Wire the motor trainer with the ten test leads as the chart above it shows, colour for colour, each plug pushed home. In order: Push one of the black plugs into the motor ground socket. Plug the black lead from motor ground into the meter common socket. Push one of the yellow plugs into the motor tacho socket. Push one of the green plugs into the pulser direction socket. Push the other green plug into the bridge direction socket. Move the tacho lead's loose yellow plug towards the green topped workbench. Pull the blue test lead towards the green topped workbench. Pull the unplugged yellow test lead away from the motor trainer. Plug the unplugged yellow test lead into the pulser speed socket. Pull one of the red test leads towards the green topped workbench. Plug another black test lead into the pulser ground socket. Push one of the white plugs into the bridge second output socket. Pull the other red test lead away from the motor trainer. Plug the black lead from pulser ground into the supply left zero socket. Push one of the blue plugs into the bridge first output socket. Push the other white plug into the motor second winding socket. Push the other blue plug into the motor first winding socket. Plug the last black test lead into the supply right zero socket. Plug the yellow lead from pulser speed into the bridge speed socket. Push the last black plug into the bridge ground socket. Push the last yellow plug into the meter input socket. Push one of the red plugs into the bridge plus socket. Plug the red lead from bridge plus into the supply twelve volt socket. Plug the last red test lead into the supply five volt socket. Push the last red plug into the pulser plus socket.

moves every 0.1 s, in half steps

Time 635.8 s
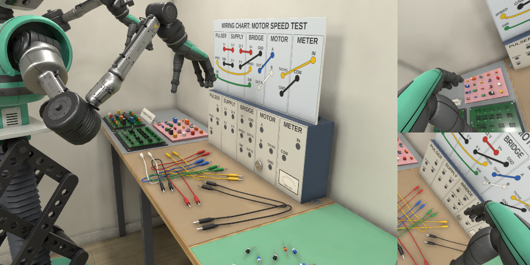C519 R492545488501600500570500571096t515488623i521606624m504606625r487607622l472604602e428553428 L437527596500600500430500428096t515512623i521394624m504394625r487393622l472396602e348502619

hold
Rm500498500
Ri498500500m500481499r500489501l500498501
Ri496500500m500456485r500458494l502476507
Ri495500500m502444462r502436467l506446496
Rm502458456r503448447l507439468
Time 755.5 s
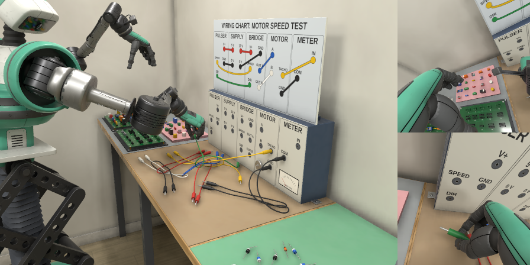C519 R495615580500597525600500501000t515535625i516557626m507544568r490541560l479540554e463566482 L441542590500600500430500428096t515512623i521394624m504394625r487393622l472396602e364540612

R481492551
R479494550
R478494552
R478494552502502501500
R481492551502506501500
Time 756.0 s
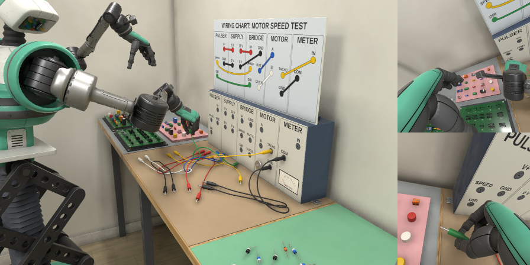C519 R490614593500597526600500500000t515535625i516557626m507543568r490542561l479540555e461567494 L441542590500600500430500428096t515512623i521394624m504394625r487393622l472396602e364540612

R484494542502514504500
R489496526505524508500e488496544
R496498507506532510500
R501498494506536510500
R506502485504536509500
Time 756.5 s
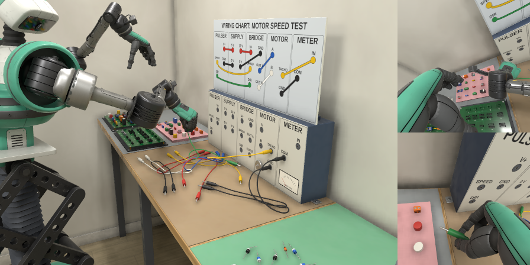C519 R488613597500595530597508476000t515535625i516557626m507543568r490542561l479540555e457567504 L441542590500600500430500428096t515512623i521394624m504394625r487393622l472396602e364540612

R505502484504536509500
R506502482504536509500
R506500482506536510500
R507500481506536510500
R507502481504536512500
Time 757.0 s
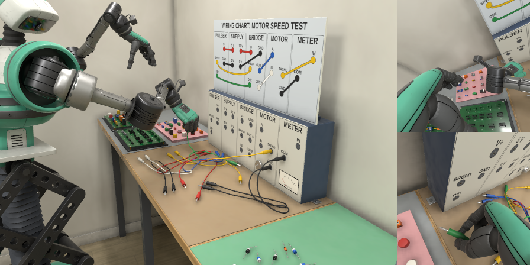C519 R490614593502594534583517448000t515535625i516557626m507543568r490542561l479540555e456569506 L440542590500600500430500428096t515512623i521394624m504394625r487393622l472396602e364540612

R506502482504536512500
R506502482503536511500e498498508
R506500482504534509500e499496506
R508500484506534510500
R506500482506536510500
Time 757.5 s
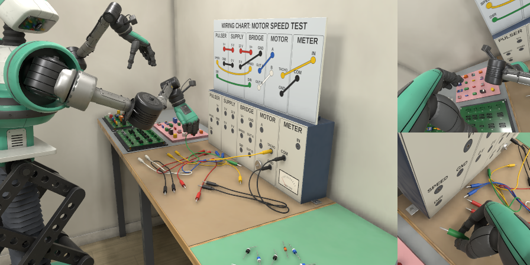C519 R492614589504593537564526428000t515535625i516557626m507543568r490542561l479540555e455569507 L441542590500600500430500428096t515512623i521394624m504394625r487393622l472396602e364540612

R505504480503536511500
R506502482503536511500
R508500484506536510500
R505500487505530508500
R502500492501516505500
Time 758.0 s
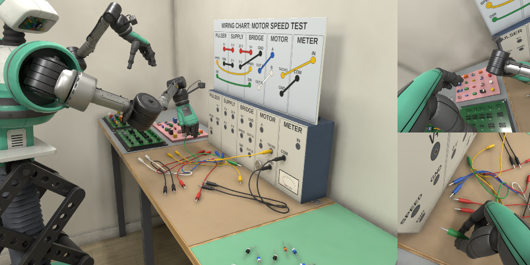C519 R493615585507592539536534413000t515535625i516557626m507543568r490542561l479540555e453570509 L441542590500600500430500428096t515512623i521394624m504394625r487393622l472396602e364540612

R499500497
hold
hold
R516498508500502500500
R530498516499506502500
R536498522499506502500
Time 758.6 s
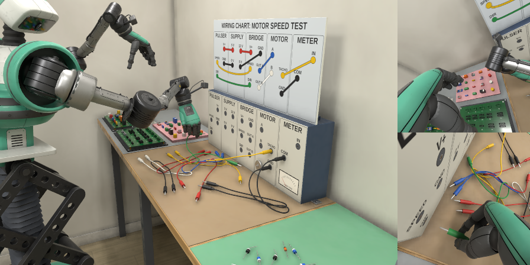C519 R496615586507592539532535412000t515535625i516557626m507543568r490542561l479540555e453568512 L441542590500600500430500428096t515512623i521394624m504394625r487393622l472396602e364540612

R534500518500504500500t502506498
R527500514t502507498i500494498m500501499r500500499
R520498510t502506498i500495498l500500499
R511498504500502500500t502505499i500496499
hold
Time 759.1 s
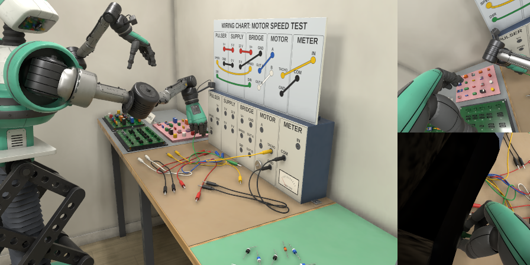C519 R502615589508592539530535411000t516539624i516554625m507544567r490541560l479540554e450563519 L440542590500600500430500428096t515512623i521394624m504394625r487393622l472396602e364540612

Rt499502499m500500501l500500501
Rt499502499i500497499r500500501
R497498498500498500500
R482484491501494498500t500499500i500500499m500500502r500500502l501500501
R466472482500488496500t500495501i500505501m500499504r500499503l501499503
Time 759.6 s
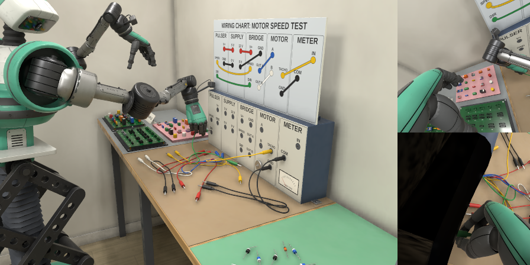C519 R501614589508592539532535412000t515540623i516554624m507544568r490541561l478540555e451564517 L441542590500600500430500428096t515512623i521394624m504394625r487393622l472396602e364540612

R457468474500486496500t500492501i499509501m500499504r500498504e525522443
R459476475500488496500t500492501m500499504l500498503
R473486484m500500502r500500502l500500502
Rm500500502r500500502l500500502
Rr500501501
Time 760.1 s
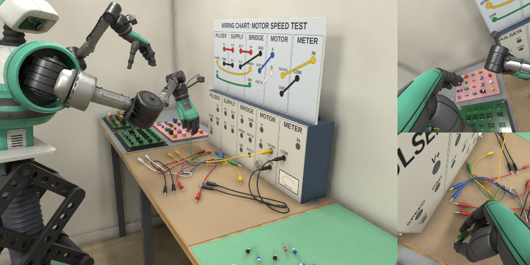C519 R494609584508591540540534415007t515531625i516562625m507543574r490540565l479539559e455568508 L440542590500600500430500428096t515512623i521394624m504394625r487393622l472396602e364540612

hold
hold
hold
hold
hold
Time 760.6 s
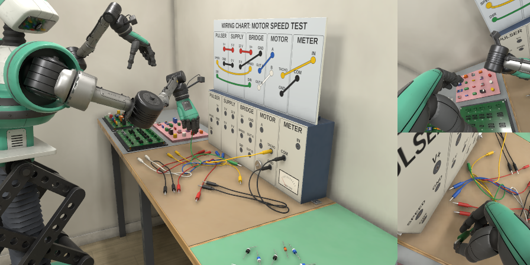C519 R494609584507592540539534415007t515531625i516563626m507543574r490540566l479539560e455568508 L441542590500600500430500428096t515512623i521394624m504394625r487393622l472396602e364540612

hold
hold
R494514499489498498500
R489530498480498498500
R487540502474498496500
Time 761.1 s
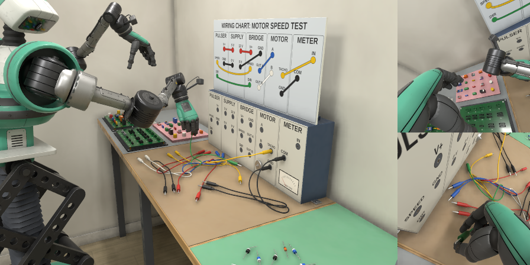C519 R493612584508594534540528413007t515531625i516563626m507543574r490540566l479539560e454568510 L441542590500600500430500428096t515512623i521394624m504394625r487393622l472396602e364540612

R488540500472498497500
R488538500472498497500
R488536500476498497500
R490530501480500498500
R490526501485500498500
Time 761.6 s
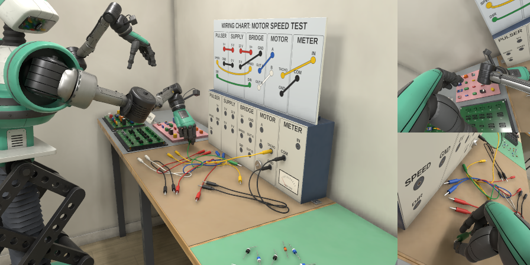C519 R490622583509599512542507409007t515531625i516563625m507543574r490540566l479539560e447567521 L441542590500600500430500428096t515512623i521394624m504394625r487393622l472396602e364540612

R490524501488500497500
R491522499489500498500
R496514500493500500500
hold
hold
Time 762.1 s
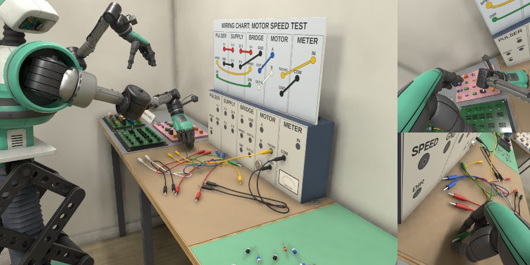C519 R489626583510599504542500409007t515530625i516563625m507543574r490540566l479539560e442566527 L440542590500600500430500428096t515512623i521394624m504394625r487393622l472396602e364540612

hold
hold
Rt500498500i500502500
Rt500493500i500508500
Rt500487500i500513500
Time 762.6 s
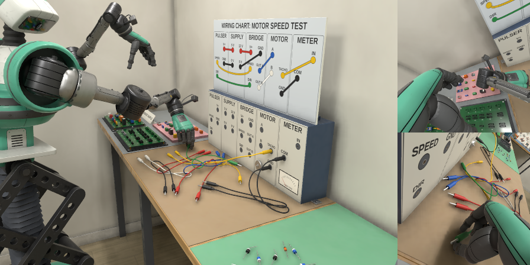C519 R489626583510599504542500409013t515527625i516567625m507543574r490540566l479539560e443566526 L441542590500600500430500428096t515512623i521394624m504394625r487393622l472396602e364540612

Ri499511500
hold
hold
Ri500501500
hold
